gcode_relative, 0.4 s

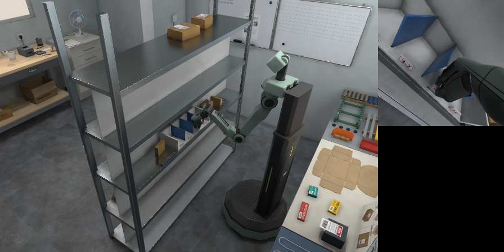R 568 227 55, 2 -25 -97, 97 24 -4, 0, tips 19 46 149, 30 64 150, 8 64 150, -14 51 68. Base. Camera -730 1636 1440, 57 -57 -58, -70 -71 1

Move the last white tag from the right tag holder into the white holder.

G91 G1 X1.0 Y0.3 Z-3.6 A0.0 B2.1 C1.4 S0.4
